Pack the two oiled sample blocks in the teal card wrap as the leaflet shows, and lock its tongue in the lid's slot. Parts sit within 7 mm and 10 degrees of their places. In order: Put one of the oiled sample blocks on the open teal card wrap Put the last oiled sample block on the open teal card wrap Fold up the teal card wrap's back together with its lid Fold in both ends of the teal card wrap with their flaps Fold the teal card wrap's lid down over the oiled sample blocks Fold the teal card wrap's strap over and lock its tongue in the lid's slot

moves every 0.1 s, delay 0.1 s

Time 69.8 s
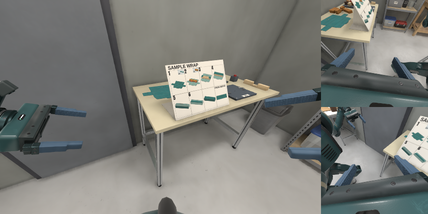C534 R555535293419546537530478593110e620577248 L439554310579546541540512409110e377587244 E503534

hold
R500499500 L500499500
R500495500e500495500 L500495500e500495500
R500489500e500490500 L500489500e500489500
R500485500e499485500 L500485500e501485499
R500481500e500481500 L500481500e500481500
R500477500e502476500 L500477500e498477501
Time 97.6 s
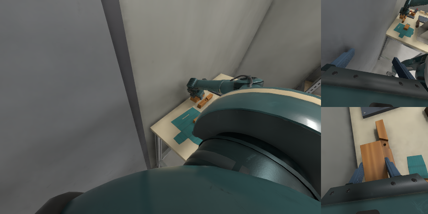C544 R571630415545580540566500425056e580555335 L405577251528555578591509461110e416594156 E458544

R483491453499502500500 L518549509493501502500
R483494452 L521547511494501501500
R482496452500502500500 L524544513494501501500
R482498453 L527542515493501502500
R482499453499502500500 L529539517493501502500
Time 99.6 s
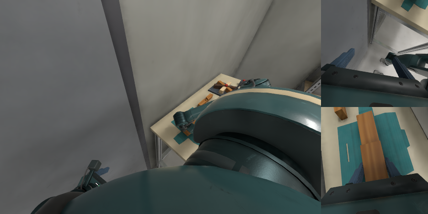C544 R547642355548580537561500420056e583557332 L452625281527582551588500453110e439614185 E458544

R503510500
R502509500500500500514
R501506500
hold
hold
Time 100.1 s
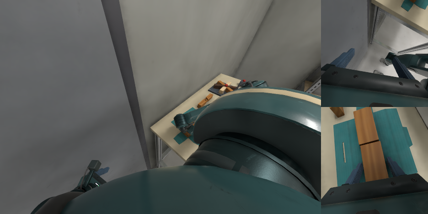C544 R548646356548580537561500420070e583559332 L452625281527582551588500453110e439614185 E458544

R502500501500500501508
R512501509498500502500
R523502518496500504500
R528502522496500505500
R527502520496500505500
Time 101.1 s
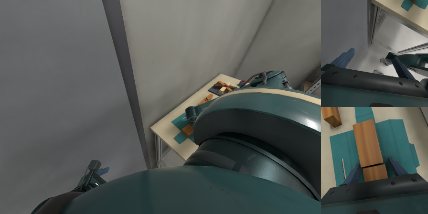C544 R560647365542585533561500421078e588549330 L452625281527582551588500453110e439614185 E458544

R463509470499496502500
R461509468498496502500
R462509469498496502500
R462508467498496502500
R464508467498497503500
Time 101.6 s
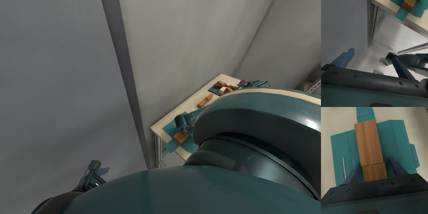C544 R541648350540584536567500425078e582561332 L452625281527582551588500453110e439614185 E458544

R472508469498497503500
R481508471498497502500
R492508476498497502500
R501506482498497502500
R504502488498498502500
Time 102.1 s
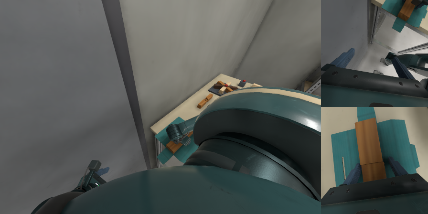C544 R533648338538585538571500429078e578569331 L453625281527582551588500453110e439614185 E458544

R503497494
R501496498
hold
hold
hold
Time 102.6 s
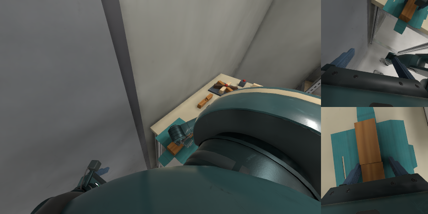C544 R534647337536586537571500430078e579567331 L452625280527582551588500453110e439614185 E458544

R500478501
R499457504501501501500
R495452510
R491455517500501501500
R487459525
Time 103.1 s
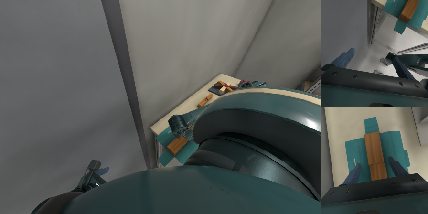C544 R531627341535586537570502429078e582557332 L452625280527582551588500453110e439614185 E458544

R485463529501501500500e494487509
R485469528501501501500e494493507
R487475524501501501500e494498505
R491483517501501501500
R493488512
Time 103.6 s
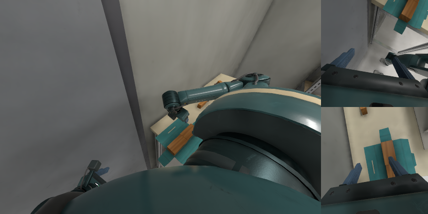C544 R524611354534587537569504427078e580554336 L452625280527582551588500453110e439614185 E458544

R496494506
hold
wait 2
R499500500
R498500501 B499500498
R496500502 B498499496
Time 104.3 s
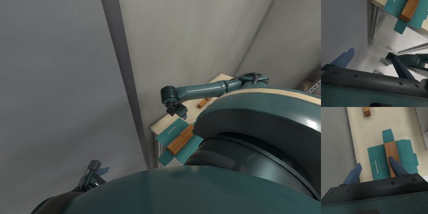C544 R523610355534587537568504427078e579554336 L452625280527582551588500453110e439614185 E458544

R493500502500499500500 B498499495
R491500503 B497499494
R489500503500498500500 B496499492
R487500503 B496499490
R485500504500498500500 B495498488
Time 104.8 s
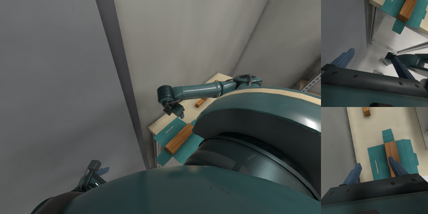C544 R518610357533587538570504429078e575558338 L452625280527582551588500453110e439614186 E458544

R483500505500497500500 B494498487
R483500504500497500500 B494498487
R481500504501497500500 B494498486
R478500504501497500500 B493498484
R478500504500497500500 B493498483
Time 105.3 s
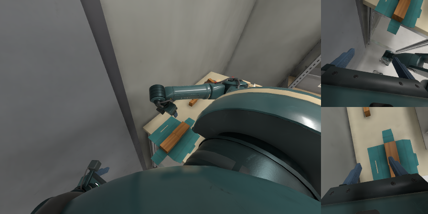C544 R508610359531586539574504432078e566563340 L453625280527582551588500453110e439614185 E458544

R478500504500496501500 B493497483
R477500504500496501500 B492497483
R477500504500497500500 B492498483
R477499503500497500500 B492498483
R477500503500496500500 B492497483
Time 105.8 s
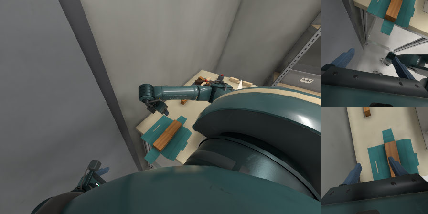C544 R496610361529587541578504437078e554568343 L452625280527582551588500453110e439614186 E458544

R478500503501496500500 B493497484
R479500502501497500500 B493498484
R479500502500497500500 B493498485
R480500501500497500500 B494498486
R482500501500497501500 B494498486
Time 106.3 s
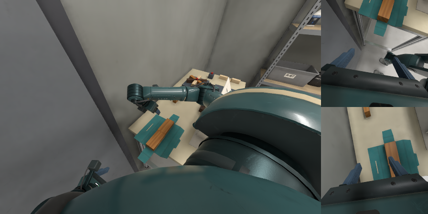C544 R484610363526586543581504442078e544570344 L453625281527582551588500453110e439614186 E458544

R483500501500497501500 B494498487
R486500501500498500500 B495498489
R488500501500498500500 B496499491
R489500501 B497499492
R491500500500499500500 B497499494
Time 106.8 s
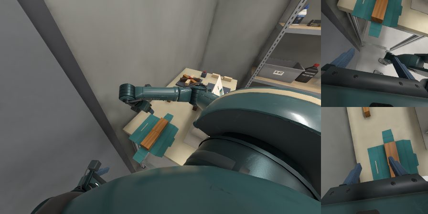C544 R476610363524587544584504446078e537570344 L452625280527582551588500453110e439614185 E458544

R494500500 B498499495
R496500500
hold
R499500500500499500500 B499500499
R498500500
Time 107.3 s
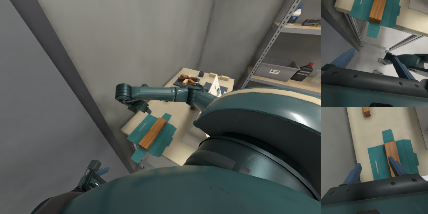C544 R474610363524587544584504446078e535570344 L453625280527582551588500453110e439614185 E458544

R497500500 B499500498
R496500500 B499500497
R495500500500499500500 B498499496
R494500500 B498499495
R493500500500499500500 B497499494
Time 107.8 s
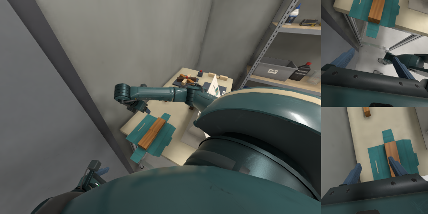C544 R471610364523587544585504448078e533570344 L453625280527582551588500453110e439614185 E458544

R491500500500499500500 B497499494
R490499500500498500500 B497499493
R490500500 B497499493
R490500500501499500500 B497499492
R489500500501498500500 B496499492
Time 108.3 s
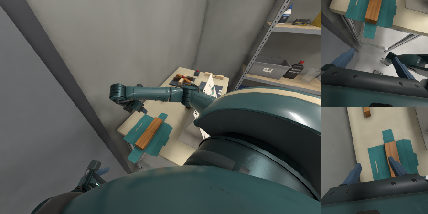C544 R466610364522587545586504450078e528570344 L452625280527582551588500453110e439614185 E458544

R488500500500498500500 B496499491
R488500499500498500500 B496499491
R488500499500498501500 B496499492
R489500500 B496498492
R489500499500498500500 B497498492
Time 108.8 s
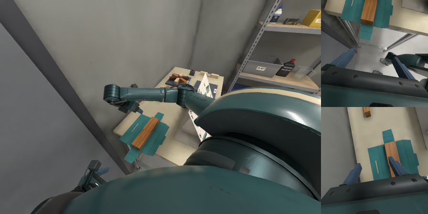C544 R460610363520587546588505453078e523570343 L452625280527582551588500453110e439614185 E458544

R489500499 B497499492
R489500500500499500500 B497499492
R490499499500498500500 B496499492
R492500499 B497499493
R492500499500499500500 B497499494
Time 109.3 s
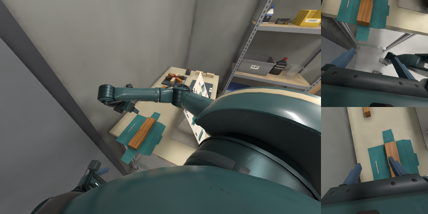C544 R454610363519587546589504455078e518570342 L452625280527582551588500453110e439614185 E458544

R492500500500499500500 B498499495
R494500500 B498499495
R495500499500499500500 B498500496
R496500499 B498500497
R497500500
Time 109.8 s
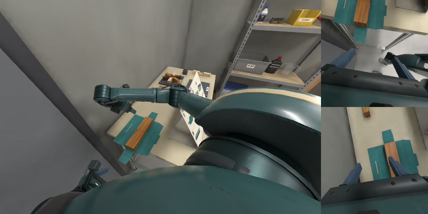C544 R451610363518587546590504457078e515570341 L452625280527582551588500453110e439614185 E458544

hold
hold
hold
hold
R500500500e501494503
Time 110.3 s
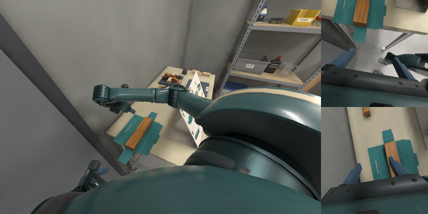C544 R450610363518587547590504457078e514569342 L452625280527582551588500453110e439614185 E458544

Re500484507
R500500500e500475510
R500501499e499470510
Re498469509
R501501500e497470507
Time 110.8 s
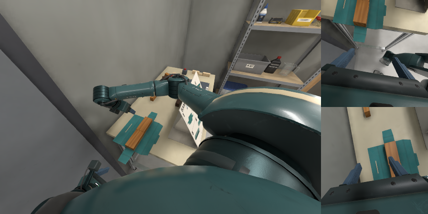C544 R450610363518586547590505457078e514556346 L452625280527582551588500453110e439614185 E458544

R501500500499500499500e497470505
R501500500e494469503
Re492469501
Re492468500
R501500500e490468497
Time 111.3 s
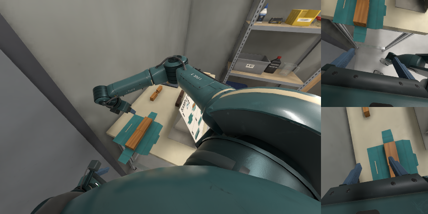C544 R450610363518587547590504457078e510539347 L452625280527582551588500453110e439614185 E458544

Re489468495
R501500500500500499500e488470493
Re487472491
R501501500e484471488
Re484471486
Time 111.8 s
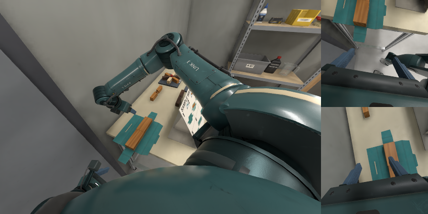C544 R450610363519586547590504457078e503523343 L452625280527582551588500453110e439614185 E458544

Re488480489
hold
hold
R501500500
hold
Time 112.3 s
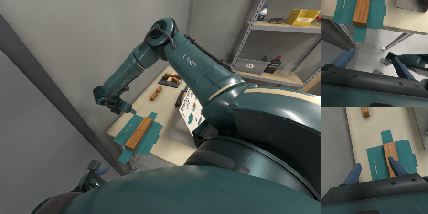C544 R450610363518587547590504457078e500518340 L452625280527582551588500453110e439614185 E458544

R498502501500500500460 L501500502500500500460
R487517504500500500460e491523501 L509502517500499500460
R474535507499500500460e487549502 L518503534500499500460
R470545509499500500460e483560497 L523505543500499500460e501502540
R472547509500500501460e478554488 L524506544501498501460e492498540
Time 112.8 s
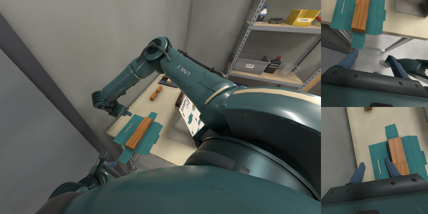C544 R442623366519587546590503456047e494535340 L459627293527582551589500454081e441615197 E458544

R476543507501499501460 L523507542501498501460e486495540
R480536505500499501462 L523508541501498500460e482492542
R486527504 L523510542501498500460e482489543
R491519503 L523511542501498500460e485485544
R495510502 L522513541501499500460e488482544
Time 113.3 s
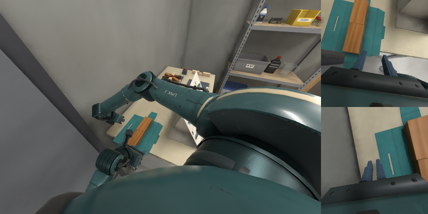C544 R433640369519587546590504457002e485553331 L472632316524582553590502457036e433610221 E458544

L521516540501499500464e492480543
L519517535500498500500e495481538
L515516529e498482532
L510513520501498499500e499485523
L506510513501498500500e499489515
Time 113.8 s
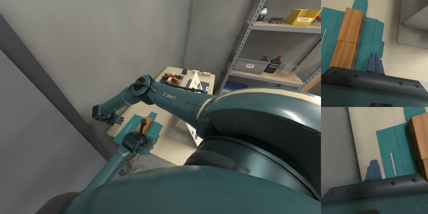C544 R432641369518587546590504457000e485554330 L481640334522582554592502460000e431600240 E458544

L503506507e499494508
Le499498503
hold
L500500499
R500501500
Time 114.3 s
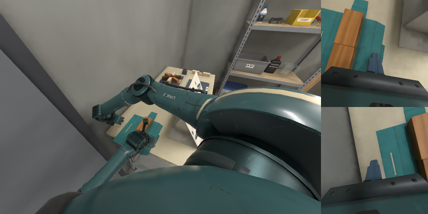C544 R432641369518587546590504457000e485554331 L482641336521581554592502461000e431598242 E458544

R501505500 L502505500
R503510500 L503510500e500498502
R504513501 L503512500500499500500e498497503
R503514501 L502511501e499497503
R501512500e501513496 L502511501
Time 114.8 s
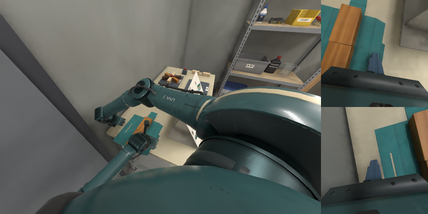C544 R434646369518587546590504457000e485557329 L483646336521581554592502461000e431597243 E458544

R500509500e504512497 L501511500
R501505500 L500508499
L500508499
hold
hold
R506503497
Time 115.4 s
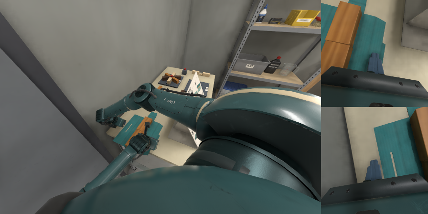C544 R434648370518587547590504457000e485560329 L484647337521580556592503461000e431598244 E458544

R511501495
R511500496
R505499499
hold
hold
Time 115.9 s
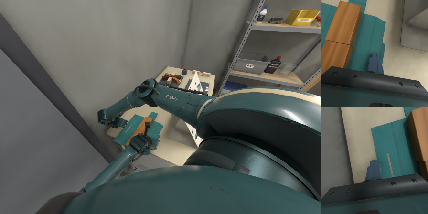C544 R437647368517587547590505457000e488558332 L484647336521581555592502461000e431598243 E458544

R502498499
R502496499
R503491498
R504487498
R506485497
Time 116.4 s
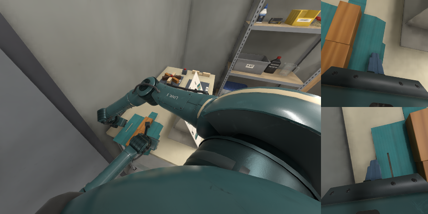C544 R437644368517587547590505457000e489555334 L484647336521580555592502461000e431598243 E458544

R507484497
R509484496
R511484495
R514485494
R517487493
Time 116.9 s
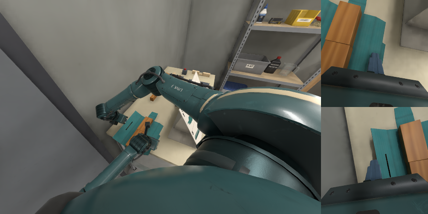C544 R440635367517587547590505457000e495546340 L484647336521580555592502461000e431598244 E458544

R519492492
R518498492
R516504493
R513508494
R512512495
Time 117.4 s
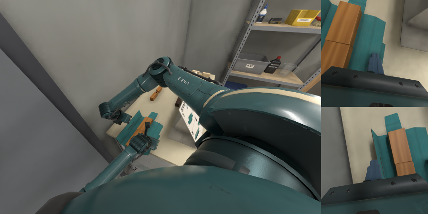C544 R448632363518587546590505457000e500543343 L484647336521580555592502461000e431598244 E458544

R509515496
R503522499
R497527501
R496528501e495525493
R499531500
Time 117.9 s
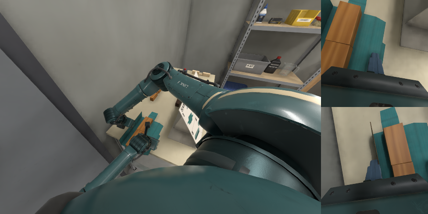C544 R449641362518587546590504457000e499551342 L484647337521580556592502461000e431598244 E458544

R501517502
R504505498
R505499498
R504497498
R505495498
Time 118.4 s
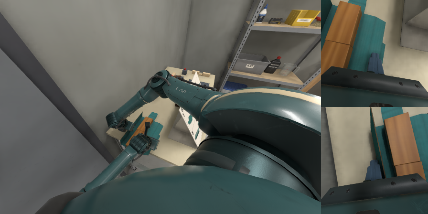C544 R450646362518587547590505457000e500553341 L484647336522580555592502461000e431598243 E458544

R505494498
R506493497
R507493497
R509494496
R510494496
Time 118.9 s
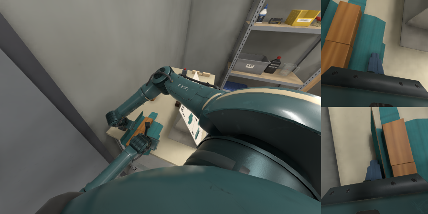C544 R452642361517587547590505457000e502550343 L484647336522580555592502461000e431598243 E458544

R512496495
R513498494
R514502494
R511505495
R497508502
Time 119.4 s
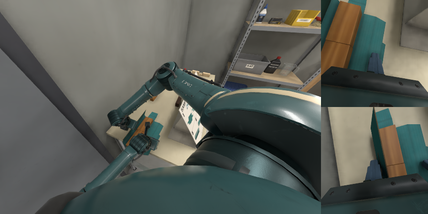C544 R456639359517586547590505457000e506548346 L484647337521580555592502461000e431598244 E458544

R484509511
R489505527
R501498541 L497506500
R508496540 L497497500
R511498533 L496488497498500501540
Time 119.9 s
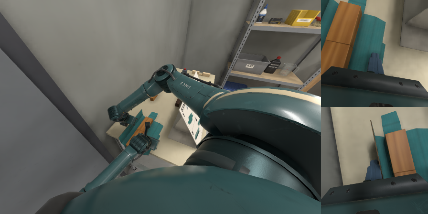C544 R454640371519587546590504457000e505550345 L484647336521581555592502461000e431597244 E458544

R512499529 L489485481495500502540
R514500529500500501500 L480490464491499504540
R519501532495500502500 L474495458489499504540
R526501533490500503500 L471497459489500505540
R534502529488500504500e531497509 L467498461488500505540
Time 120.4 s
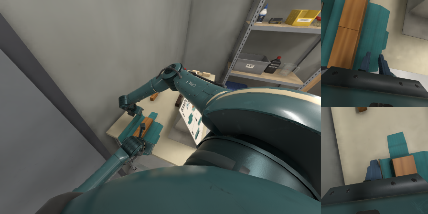C544 R463640388517590541590503456000e515550348 L475642321516588544592502462033e419597237 E458544

R539504521488500505500 L464498464488499505540
R542505512487499504500 L460499468488499505540
R542508505487499504500 L458501472488500505540
R537510500488500504500 L454504479488500505540
R531512497488500504500 L453506486488500505537
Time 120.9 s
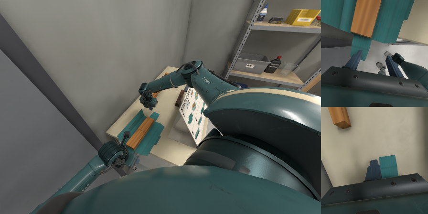C544 R485642396509598519590500457000e535550351 L454641304507597524592503462078e405593229 E458544

R520512497487500504500 L457509494489499505500
R511511497488500504500 L465511499489499505500
R504506498493500502500 L476511502488500505500
R501502500 L486510503489500504500
R500505500 L494510502494500503500
